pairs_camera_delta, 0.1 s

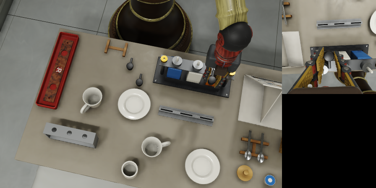R 238 -50 1115, -1 36 93, -98 -21 7, 26. Camera 1221, 0 -34 -94

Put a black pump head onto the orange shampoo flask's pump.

position x=+25 y=-43 z=-2 rotation rx=+0.8 ry=+0.1 rz=-0.1 grip=-5
